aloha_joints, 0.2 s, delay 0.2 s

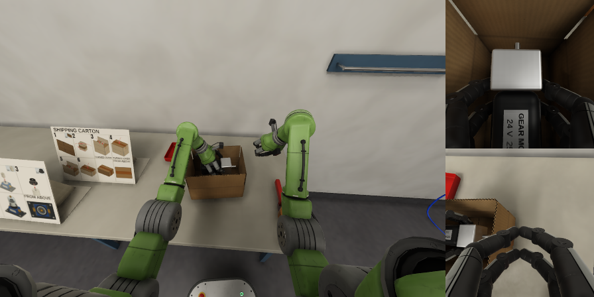R joints 7 -7 79 65 70 -141 143, 582 -201 245, 46 19 -87, 10 -98 -16, 0, tips 18 -7 146, 18 6 146, -18 6 146, -18 -7 146. L joints -11 12 66 33 75 -129 66, 582 -13 140, 0 -47 -88, -100 -1 0, 53, tips 18 30 146, 18 -39 146, -18 -36 146, -18 29 146. Torso joints 728. Base. Head -3 44. Camera 118 -5 719, 72 -4 -70, -5 -100 0
[-0.183, 0.208, 1.152, 0.573, 1.306, -2.258, 1.149, 0.42, 0.018, 0.030, 0.146, 0.018, -0.039, 0.146, -0.018, -0.036, 0.146, -0.018, 0.029, 0.146, 0.130, -0.130, 1.383, 1.130, 1.220, -2.462, 2.489, 0.00, 0.018, -0.007, 0.146, 0.018, 0.006, 0.146, -0.018, 0.006, 0.146, -0.018, -0.007, 0.146, 0.728, 0.000, 0.000, 0.000, -0.054, 0.767]

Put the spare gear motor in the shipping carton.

[-0.184, 0.173, 1.007, 0.635, 1.186, -2.085, 0.988, 0.30, 0.018, -0.005, 0.131, 0.018, 0.013, 0.125, -0.018, 0.015, 0.123, -0.018, -0.019, 0.120, 0.131, -0.134, 1.384, 1.133, 1.221, -2.462, 2.489, 0.00, 0.018, -0.004, 0.145, 0.018, 0.003, 0.145, -0.018, 0.003, 0.144, -0.018, -0.004, 0.144, 0.729, 0.000, 0.000, 0.000, -0.054, 0.767]
